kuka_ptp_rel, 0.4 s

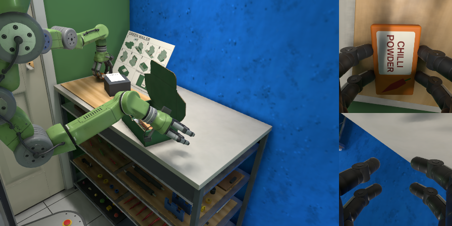R joints -4 -29 39 98 -11 -67 -55, 560 -262 919, 76 -35 -54, 26 93 -24, 36, tips 19 -26 147, 18 26 147, -18 26 147, -18 -26 147. L joints 39 39 29 22 36 -110 21, 533 567 861, 0 0 -100, -91 -41 0, 50, tips 18 33 146, 18 -33 146, -18 -33 146, -18 33 146. Torso joints 719. Base. Camera 58 -890 1459, 49 72 -49, 85 -53 6

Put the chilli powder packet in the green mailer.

R: PTP_REL {A1 0.04, A2 0.06, A3 -0.20, A4 -0.16, A5 -0.16, A6 0.33, A7 0.03}
R: GRIP(36.0)
L: PTP_REL {A1 -1.85, A2 -6.17, A3 13.77, A4 1.01, A5 7.00, A6 -11.23, A7 6.90}
L: GRIP(34.9)
SET_torso({t1 1.7})
